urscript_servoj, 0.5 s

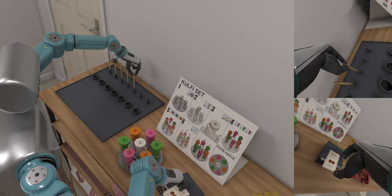R joints 99 76 -101 131 50 -71 75, 444 -318 150, 0 0 -100, 98 -19 0, 55, tips 15 12 124, 21 82 125, 4 82 126. L joints 102 47 -112 60 109 -41 -11, 650 371 143, 0 0 -100, -95 31 0, 0, tips 15 -36 124, 16 -54 125, 6 -44 71. Torso joints 339. Base. Camera 99 -749 1083, 37 65 -67, 87 -49 1
servoj([1.7312, 1.3191, -1.7661, 2.2868, 0.8662, -1.2340, 1.3061]) # right
rq_move(108) # right
set_thumb([0.015, 0.012, 0.124]) # right
set_index([0.021, 0.082, 0.125]) # right
set_middle([0.004, 0.082, 0.126]) # right
servoj([1.7853, 0.8123, -1.9594, 1.0424, 1.9098, -0.7125, -0.1847]) # left
rq_move(255) # left
set_thumb([0.015, -0.036, 0.124]) # left
set_index([0.016, -0.054, 0.125]) # left
set_middle([0.006, -0.044, 0.071]) # left
set_torso([0.339])
set_base([0.000, 0.000, 0.0000])

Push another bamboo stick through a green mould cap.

rq_move(107) # right
servoj([1.9007, 0.8246, -1.9224, 1.0665, 1.8803, -0.8492, -0.1431]) # left
set_thumb([0.016, -0.038, 0.123]) # left
set_index([0.017, -0.053, 0.125]) # left
set_base([0.000, 0.000, 0.0003])
